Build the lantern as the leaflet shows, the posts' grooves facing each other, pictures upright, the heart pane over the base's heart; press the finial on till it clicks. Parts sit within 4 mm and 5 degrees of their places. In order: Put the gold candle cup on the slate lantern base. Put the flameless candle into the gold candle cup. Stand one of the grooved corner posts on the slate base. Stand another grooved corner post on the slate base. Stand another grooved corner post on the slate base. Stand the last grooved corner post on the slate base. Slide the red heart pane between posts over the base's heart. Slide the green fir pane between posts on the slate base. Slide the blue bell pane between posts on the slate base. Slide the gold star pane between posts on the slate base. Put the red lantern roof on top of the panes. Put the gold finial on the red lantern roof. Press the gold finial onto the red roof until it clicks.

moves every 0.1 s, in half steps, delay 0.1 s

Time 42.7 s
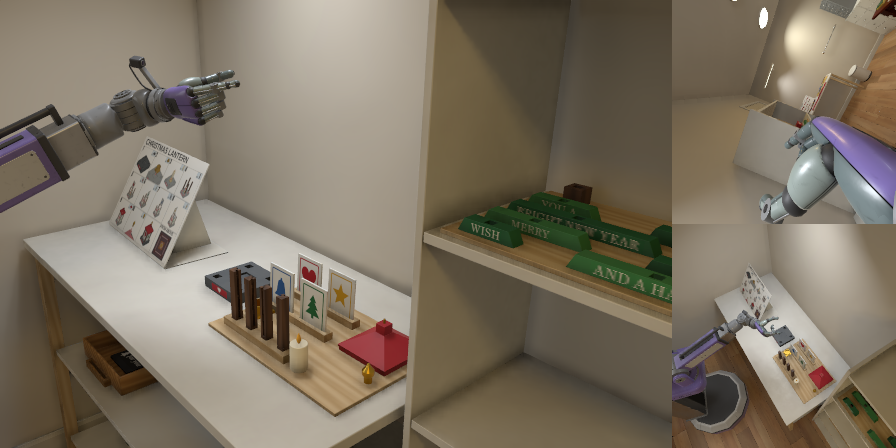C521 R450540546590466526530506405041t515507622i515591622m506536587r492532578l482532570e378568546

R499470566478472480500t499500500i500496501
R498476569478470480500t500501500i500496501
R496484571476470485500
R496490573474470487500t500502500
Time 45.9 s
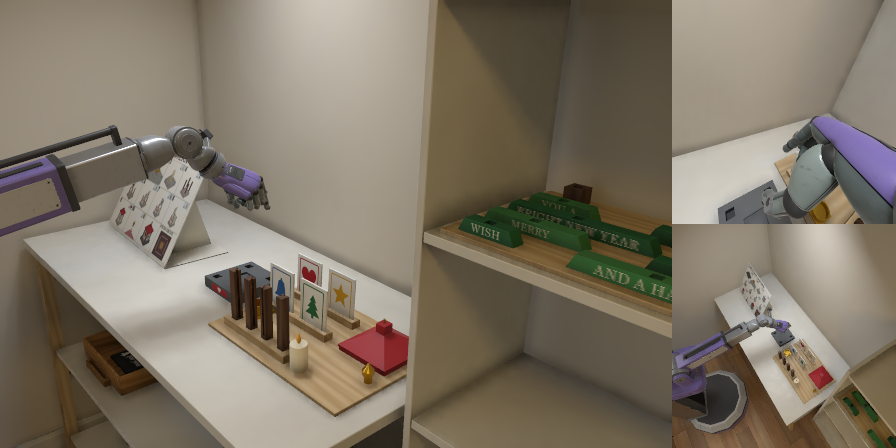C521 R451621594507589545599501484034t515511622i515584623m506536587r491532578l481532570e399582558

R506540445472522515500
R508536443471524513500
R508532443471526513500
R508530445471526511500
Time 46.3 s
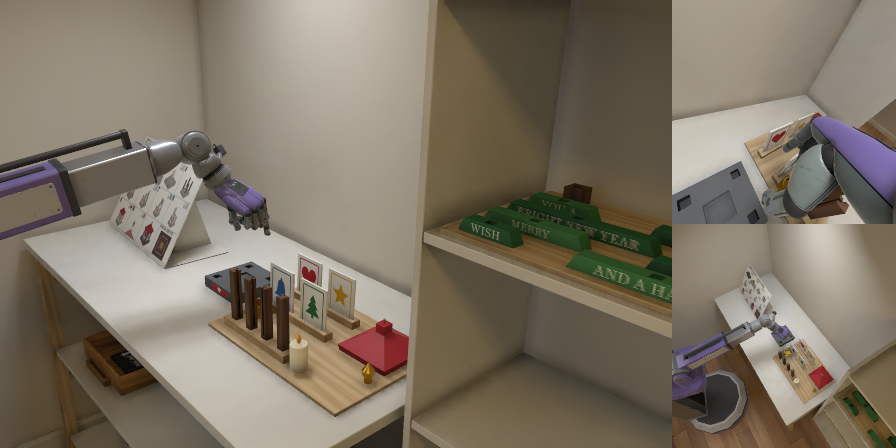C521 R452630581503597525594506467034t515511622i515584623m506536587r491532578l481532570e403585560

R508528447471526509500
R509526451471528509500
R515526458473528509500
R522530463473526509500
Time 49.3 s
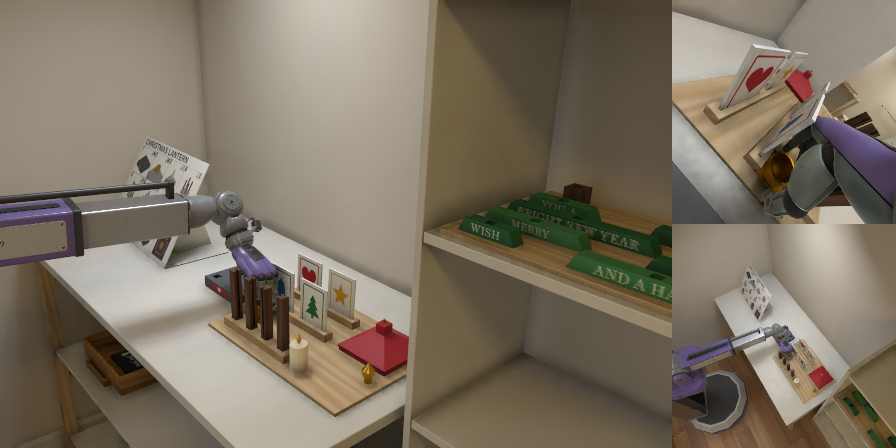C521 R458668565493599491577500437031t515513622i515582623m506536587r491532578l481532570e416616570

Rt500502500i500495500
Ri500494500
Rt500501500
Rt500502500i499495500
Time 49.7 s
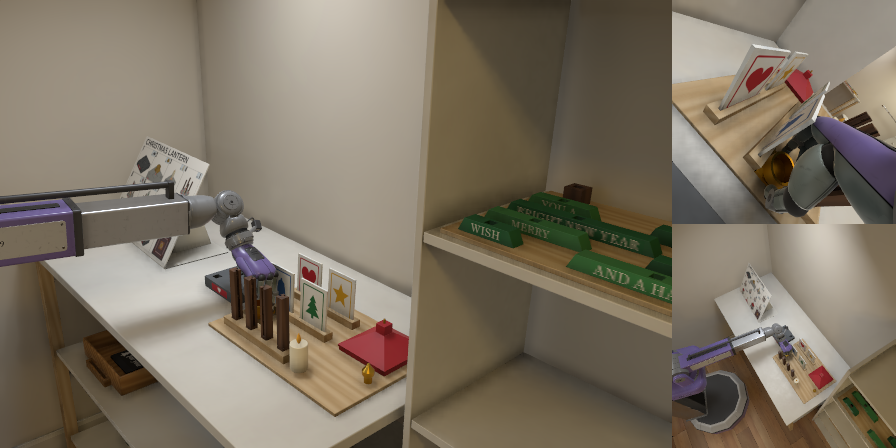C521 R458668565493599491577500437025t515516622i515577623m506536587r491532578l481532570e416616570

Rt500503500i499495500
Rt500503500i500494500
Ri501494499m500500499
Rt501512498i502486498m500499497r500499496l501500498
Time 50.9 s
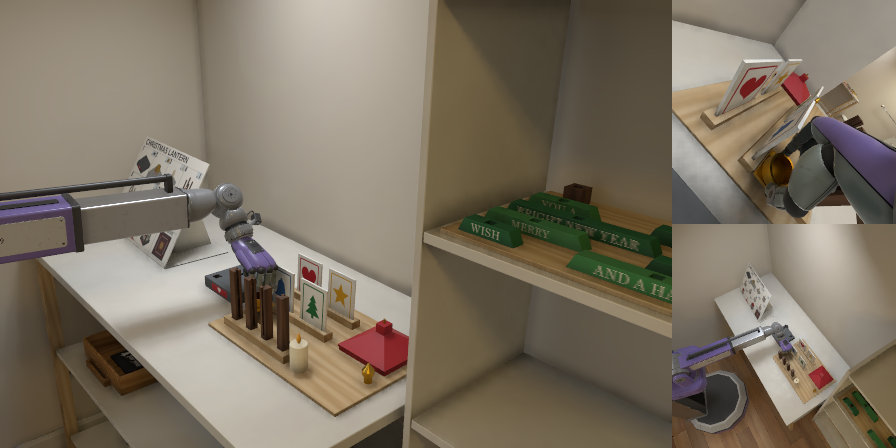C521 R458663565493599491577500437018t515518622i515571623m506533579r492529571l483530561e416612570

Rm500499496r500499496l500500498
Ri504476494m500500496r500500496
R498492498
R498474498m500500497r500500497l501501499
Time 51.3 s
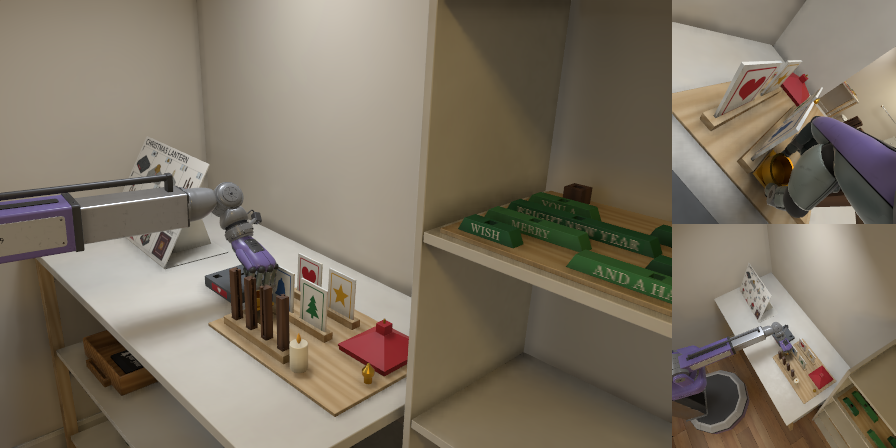C521 R458663565493599491577500437017t515518622i515570623m507532573r492528567l483530558e417612570

R498450500
R498424502
R495404509
R489404523
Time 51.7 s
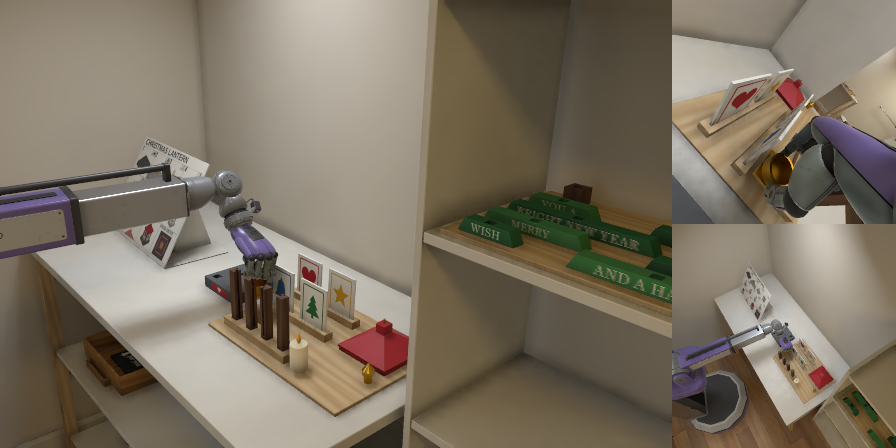C521 R458654565493599491577500437017t515518622i516570623m507532571r492528565l483531556e416604570

R481420544
R473474565
R468528578500498500500
R465558584
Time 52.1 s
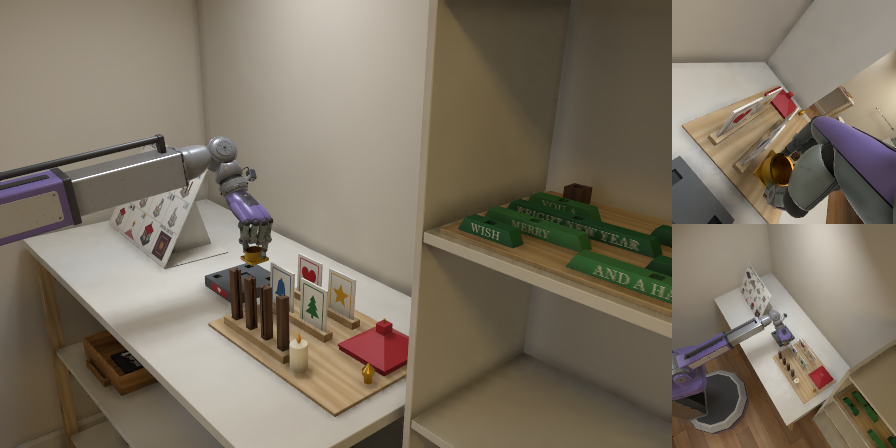C521 R454639574494599491577499437017t515518622i516570623m507532571r492528565l483531556e414592578

R467562582
R470556574
R473546563
R479534549
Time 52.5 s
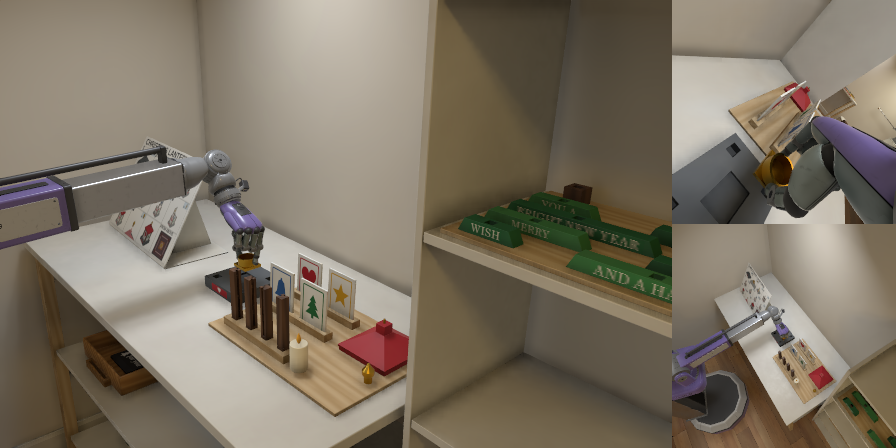C521 R447652592494599491578499437017t515518622i516570623m507532571r492528565l483531556e408602593

R486524534500498500500
R492520517
R495516507
R498508500502500500500
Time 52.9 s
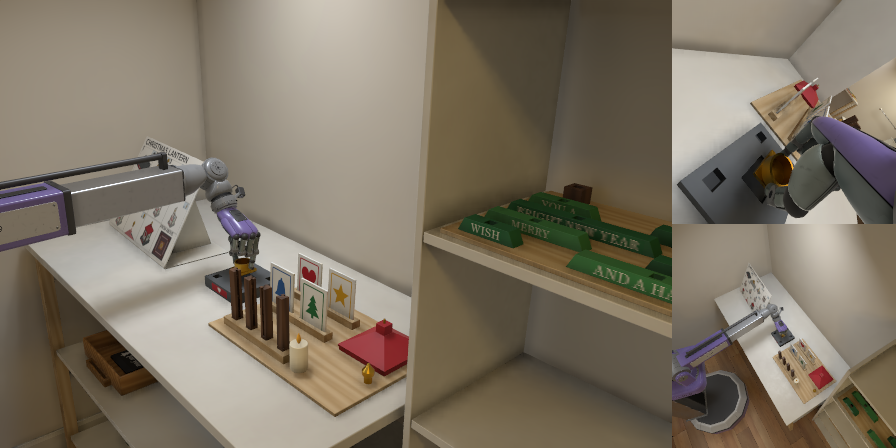C521 R444659600494599490578499438017t515518622i516570623m507532571r492528565l483531556e406608601

hold
hold
hold
hold
R498504500500502500500
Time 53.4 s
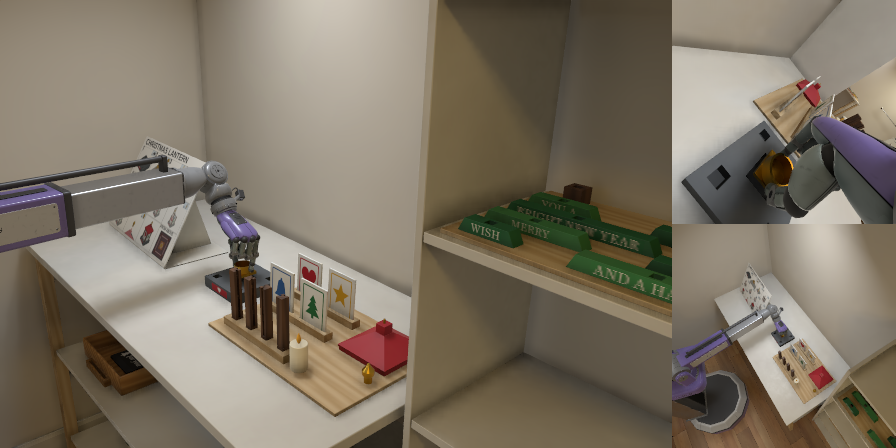C521 R444660600494599491578499438017t515518622i516570623m507532571r492528565l483531556e405609601

R498510500498506502500
R498508500t503523494m500501499r500500498
hold
R500498498
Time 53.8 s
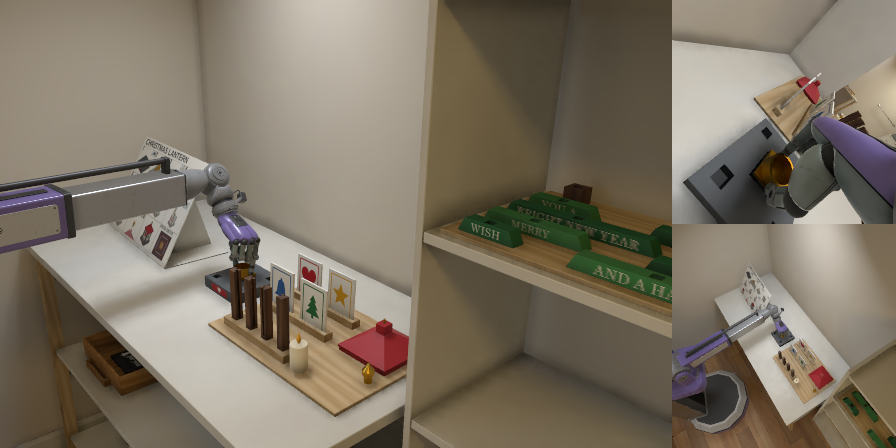C521 R444662601493599490577499436018t516518622i516570623m507532570r492528565l483531556e406611602

hold
hold
R500498496502496498500
R500498496502494498500
R500498496500496500500
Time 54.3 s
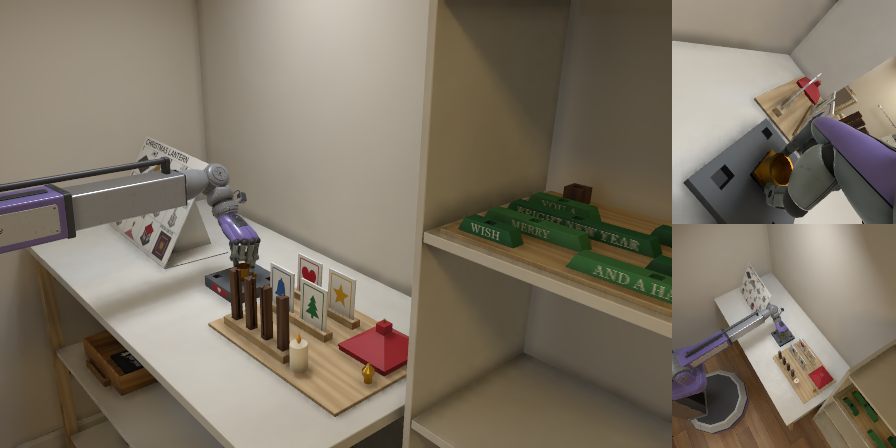C521 R444662600493599490577499437018t516518622i516570623m507533570r492528564l483531556e406611602

R500498498500498500500
hold
hold
R498498498
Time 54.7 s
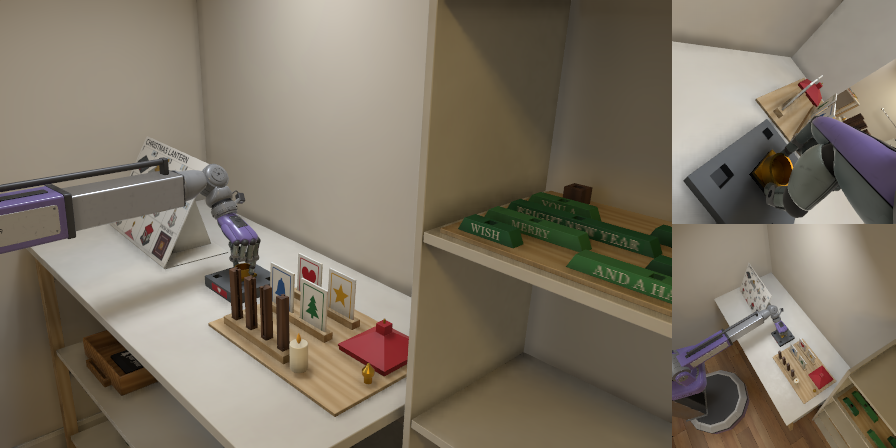C521 R444662600494599490579499438018t516518622i516570623m507533570r492528564l483531556e406611601

R498502498
R498504496
R498506496
R500508498
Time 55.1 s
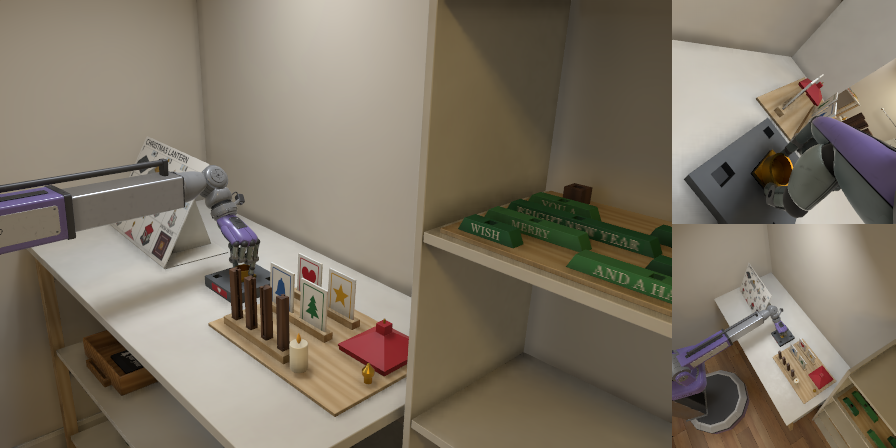C521 R444663600494599490579499438018t516518622i516570623m507533570r492528564l483531556e405612601

R500508498
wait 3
Rt501512498i501488498r500500499
Rt501500500i500501500r500500499
Rt500499500r499500500
Rr499500500
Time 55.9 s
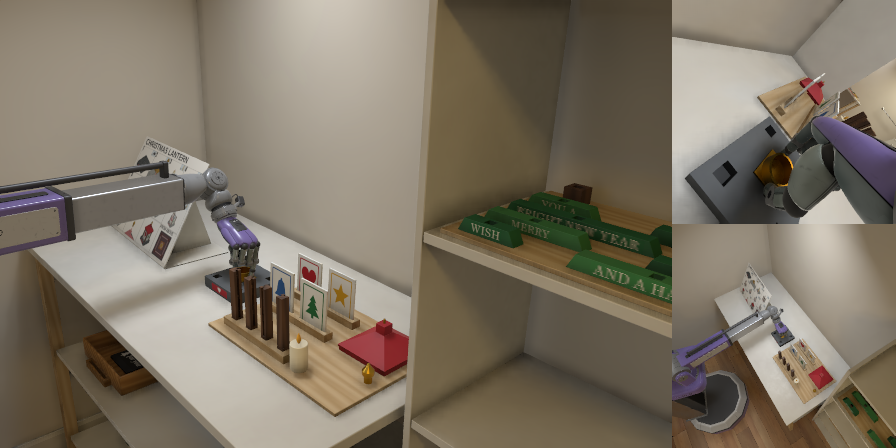C521 R444665600494599490579499438020t517517622i516572623m507533570r492528564l483531556e405613601

R500500498t500499500i501500500r500500499
Ri500501500r500500499
Rt500496500i500505500m500500501r501500500l500500501
Rt499494500i499509500m500501508r500500504l499500502
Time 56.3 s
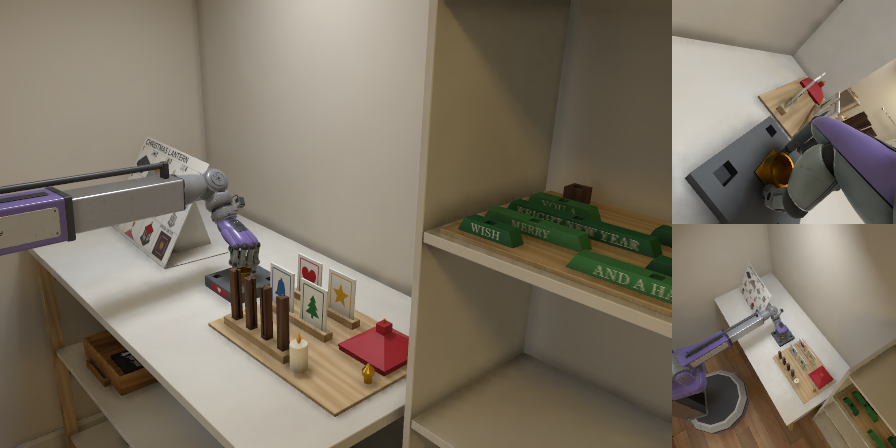C521 R444665600494599490579499438022t516515622i516573623m507533570r492528565l483531556e406613601

Rt499496500m500502509r499502509l499500508
Rt499500500m500502509l500500510
Rr499502508l500501509
Rm500501503r500501503l500501507
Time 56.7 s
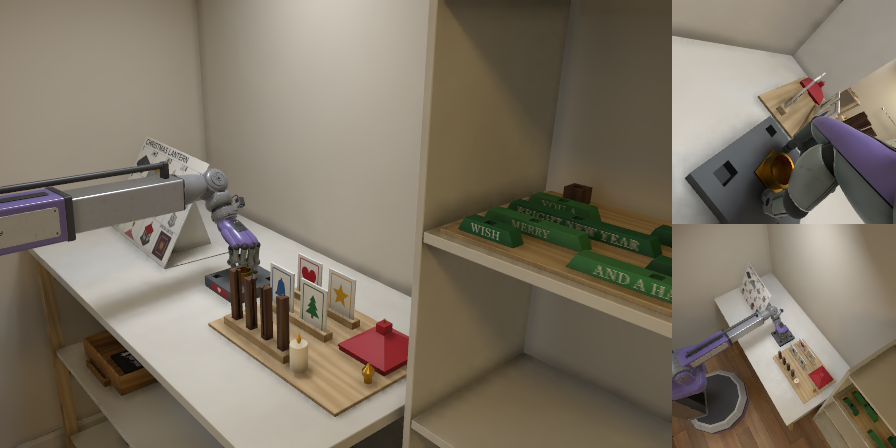C521 R444665600494599490579499438031t515512622i515582623m507534580r491530574l483531565e405613601

Rt500501500m500501503r500501503l500501504
Rm500501503
Rm500501503l500501502
R498494498m500501503
R498472496m499501503
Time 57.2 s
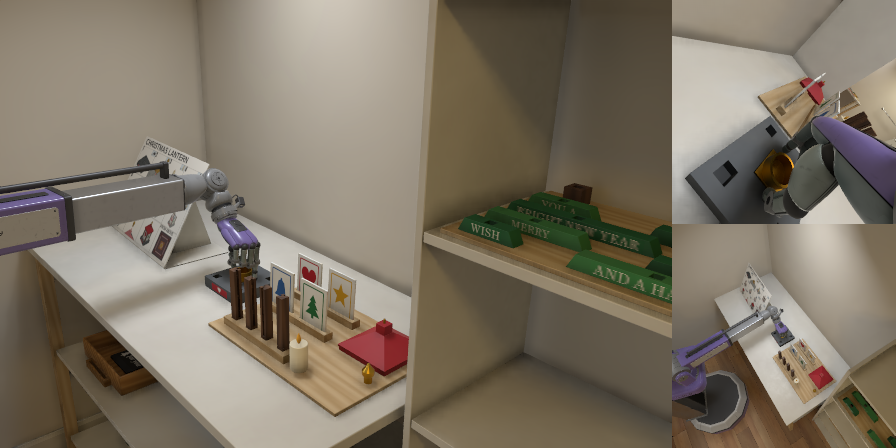C521 R444665600494599490579499438031t515513622i515582623m507536584r491532578l482532570e405613601

R501448494t500501500i500501500
R508428477504498498500t500502500i500498500m500500501
R515416456506496495500t500506499i500497500m500500499r500500499l501500500
R522422429509492493500t500501500i500502500m501500500l500500501
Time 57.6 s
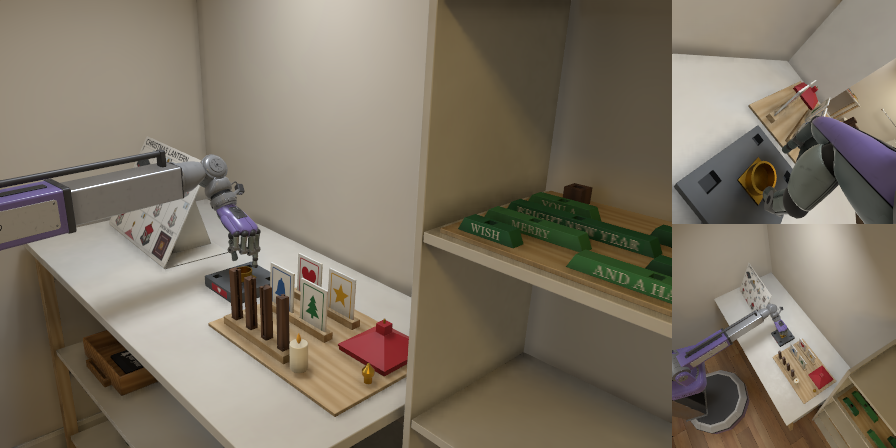C521 R446651596495600492580499439028t515515622i516580623m506536587r491532579l482532570e406602596

R530436410513490491500i499500500m500500501
R535454398515490490500t500504500i500494500m500499500r500499498l500501500
R538466391515490490500t500499500i500501500m499500500r500500499l500501500
R538472391515490490500i500502500
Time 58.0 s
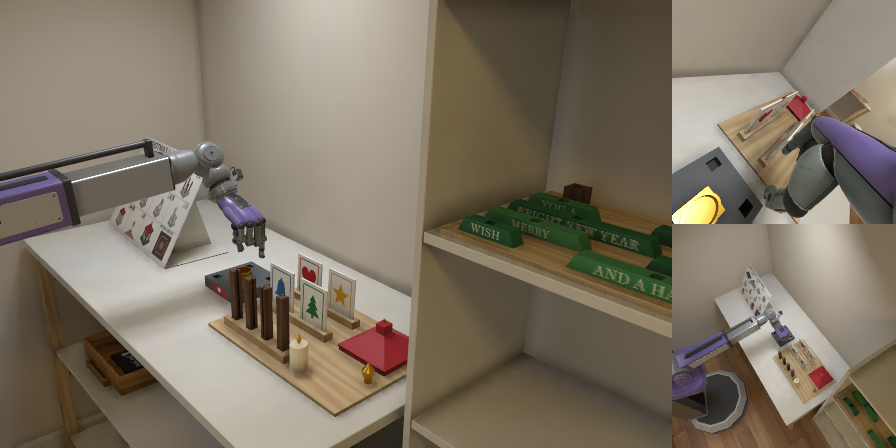C521 R452642579501600501583500445024t515517622i515578623m506536587r491531578l482532570e406594578

R538474389515490488500t500507499i500495500m500500498r500499498l501500500
R540476389515490488500t501517496i501484499m501498496r500499496l501499497
R540476387517490490500t502522495i502479498m501498496l502499496
R540476387517490490500t499491501i499509500m500501502r500500501l500500502
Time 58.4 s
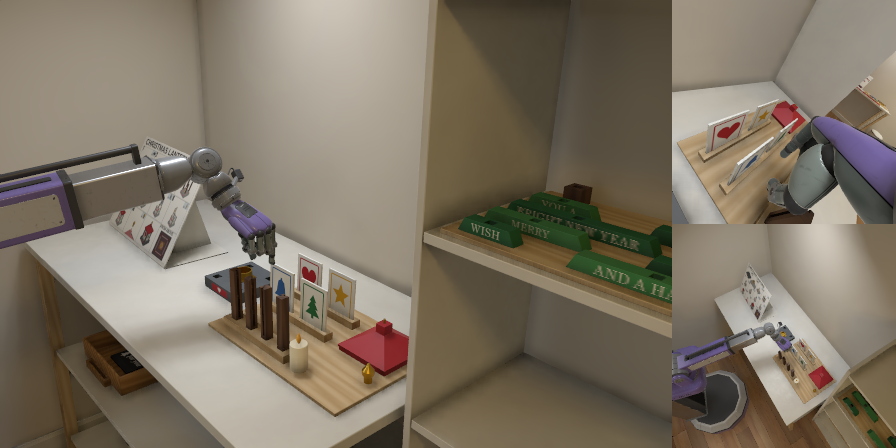C521 R461637557507599513587500451009t516528620i516569623m506535584r492531576l482532568e409591552

R538476389517490490500t499489503i499509500l500501502
R538476391517490490500t499486503i499511500l500501502
R538478391517488492500t500493501i500505500l500501502
R540484389517488492500
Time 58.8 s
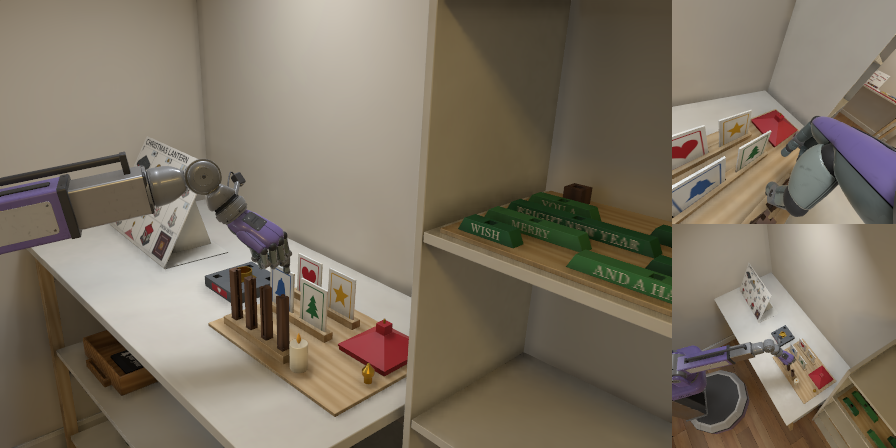C521 R469632535512596526591500458022t515519622i515576623m506537586r492531578l482532569e412589526

R540494389517490492500
R537520395515492492500l500500501
R534546406513492494500
R524574429511494495500
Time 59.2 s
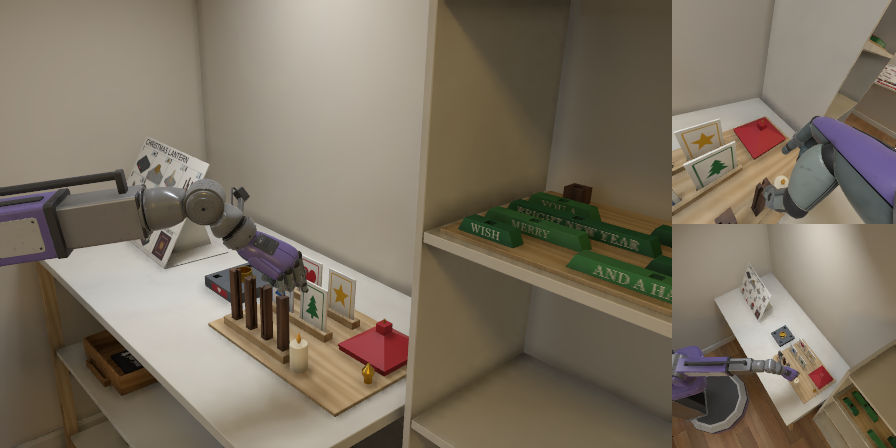C521 R478633513514591538594500466028t515515622i516580623m506537587r492531578l482532570e418590501

R515588454508496497500
R506582477
R501562490
R500534496500500498500
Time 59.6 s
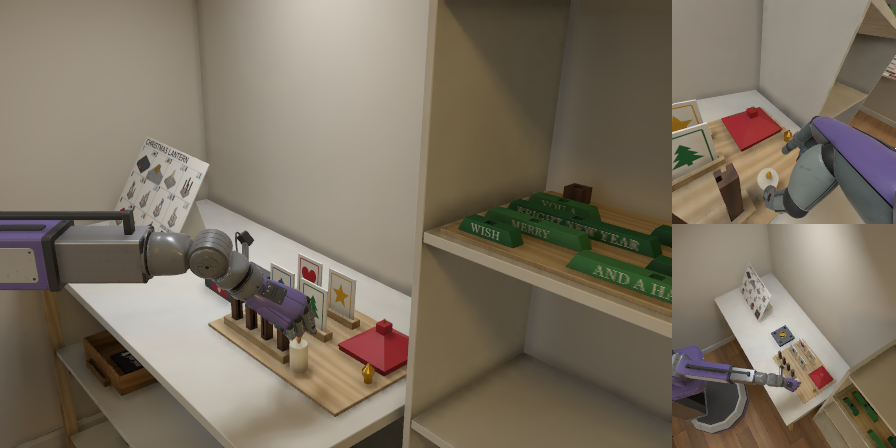C521 R481650505514589543595501469028t515515622i516580623m506537587r492531578l482532570e422605489

hold
R498500500
R498498500
hold
hold
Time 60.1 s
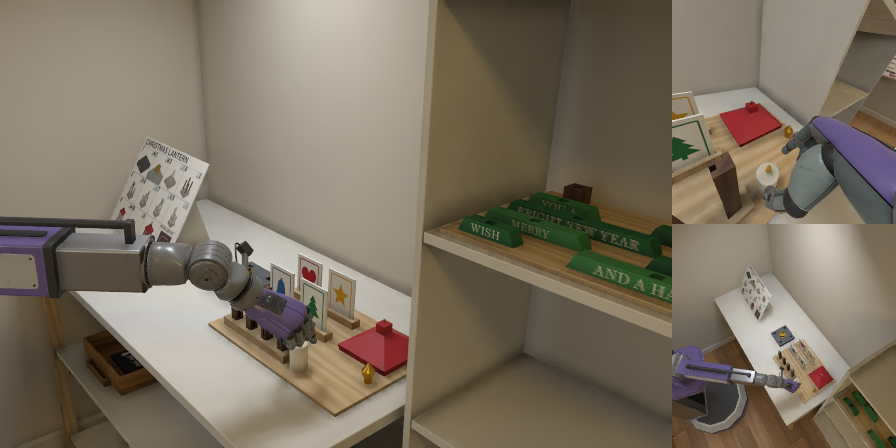C521 R481653505514589543595500469028t515515622i516580623m506537587r492531578l482532570e421609489

hold
R498498500
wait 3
R501518510
R504536520
R504538520
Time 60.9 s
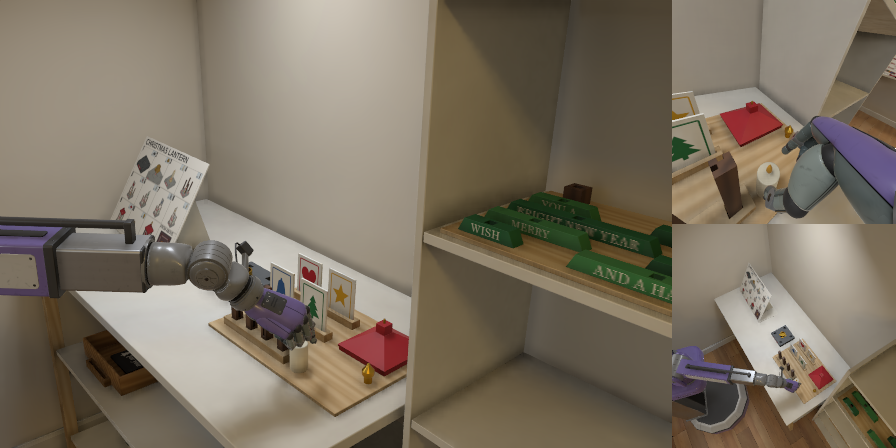C521 R481654506514589543595500469028t515515622i516580623m506537587r492531578l482532570e421610489

R502528514
R499516506500500502500
hold
hold
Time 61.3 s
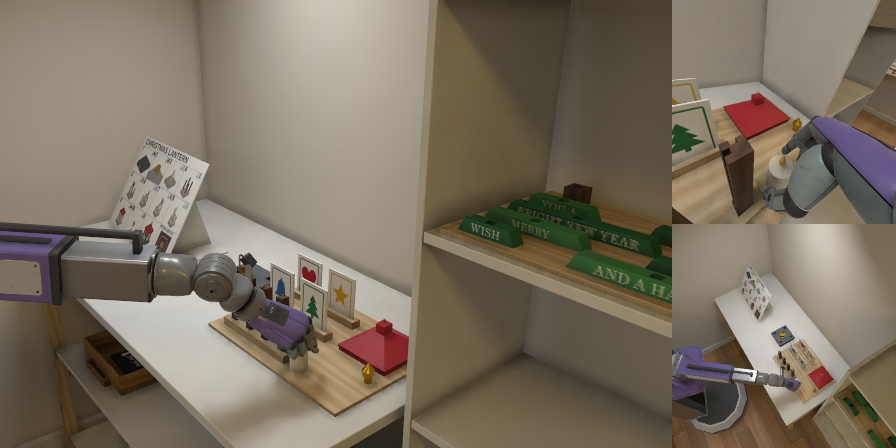C521 R482661509514589543595500469028t515515622i516580623m506537587r492531578l482532570e422616492

Rt500502500i500501500
R500498500t500505500i500498500
hold
hold
hold
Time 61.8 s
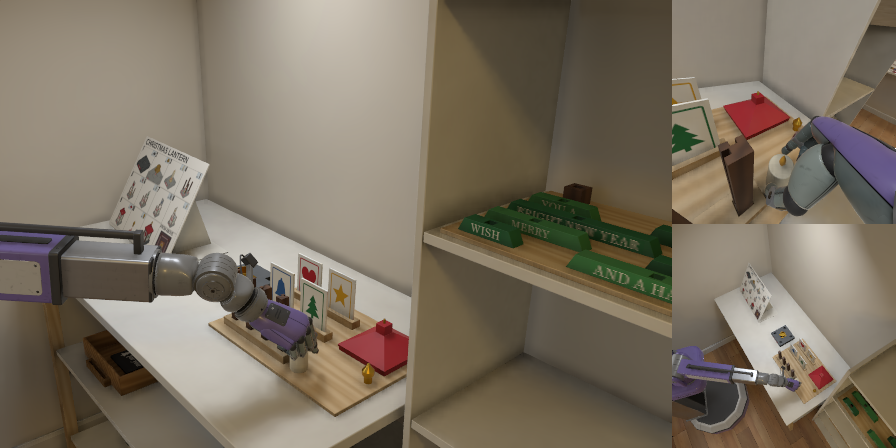C521 R482661509514589543595501469023t515519622i516578623m506537587r492531578l482532570e423616492

Ri500499500
hold
Rt500503500
Rt500504500
Rt500504500
Rt499504500i499499500
Rt499504500i499504500
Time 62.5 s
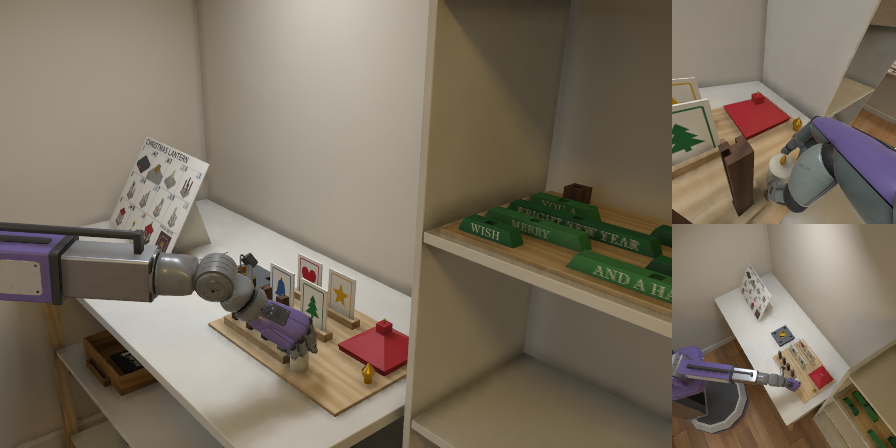C521 R482661509514589543595501469018t515524622i516577623m506537587r492531578l482532570e423616492

Rt500504500
Rt500505500i500505500
Rt500505500i500504500
Rt500505500
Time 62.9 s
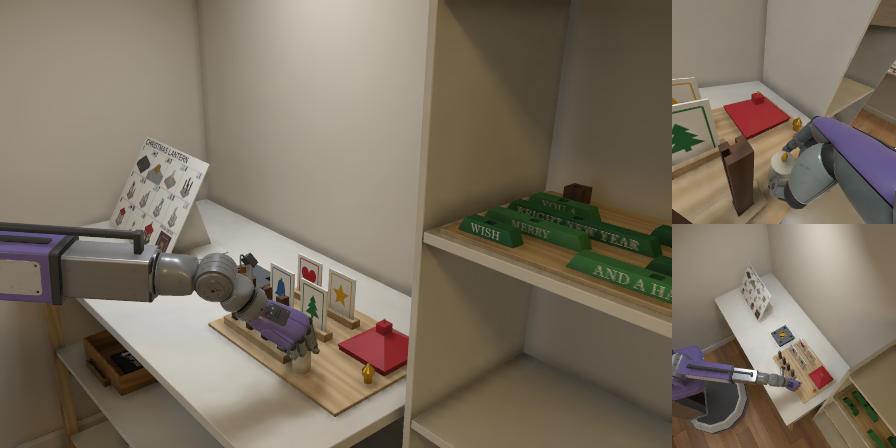C521 R482661509514589543595501469015t515529622i515582623m506537587r492531578l482532570e423616492

Rt500504500i500502500
Rt500504500
Rt500504500
hold
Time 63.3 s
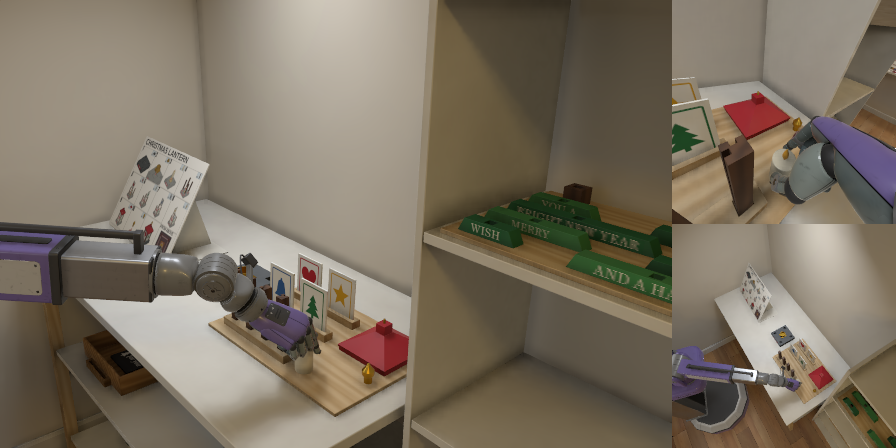C521 R482661509514589543595501469012t515534623i515584623m506537587r492531578l482532570e423616492

Rt500502498i500496500
Rt501509496i501488501m500498497r500499497l501499498
Rt501512495i501485500m500498496r500499496l502499496
Rm500498496r500499496
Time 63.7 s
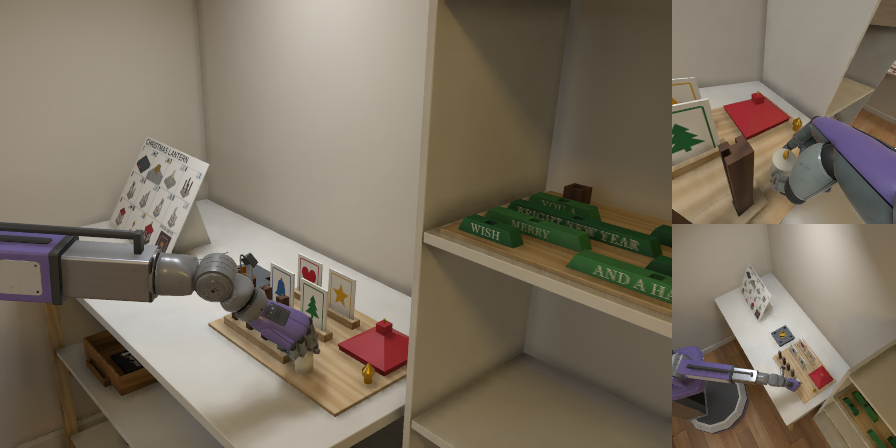C521 R482661509514589543595501469009t515535622i515582623m506536585r492531577l482532569e423616492

R498496498t502514495m500498496r500499496l502500496
R498488498t502514494i501488500m500498496r500499496l502499496
R498482500t502515494m500499496r500499496l501499496
R500486500i501486500m500499496r500499496l501499496
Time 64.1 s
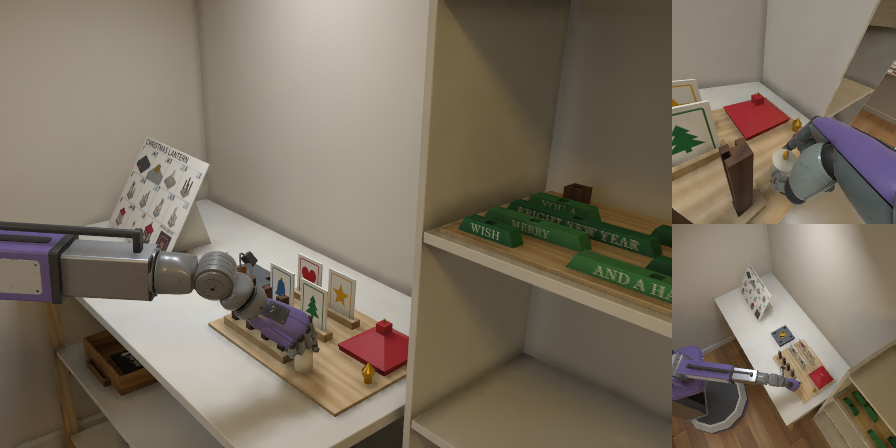C521 R482660509514589543595501469007t515535622i516581623m506533580r492529572l484531563e422615492

R500492500m500499496r500499496l500500497
Rt502516494m500499496r500499496l500500497
Rt502517493m501499496r500499496
Ri500487499m501500496r500500496l500501498
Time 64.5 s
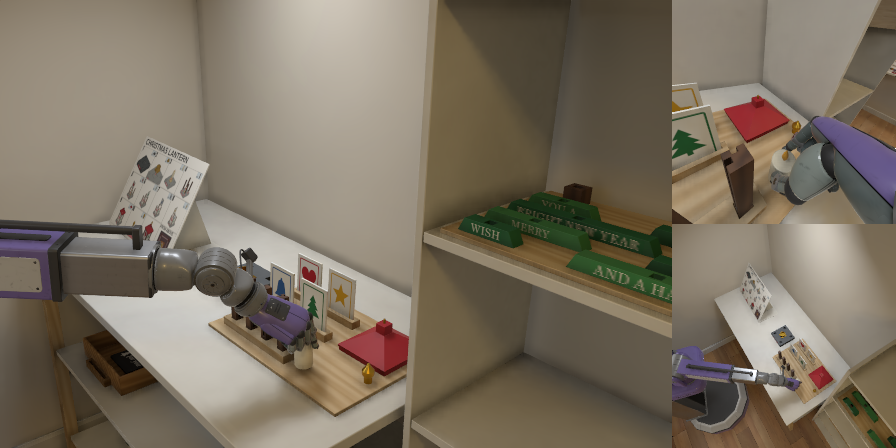C521 R482658509513589543595501469007t515534622i516580623m507532575r492528568l483530559e423614492

R498486498t502518492i500486499m500500497
R498464498i501485499m500500498r500500497
R498438500m500501498r500501497
R498414502t502517493i502483499l501500500
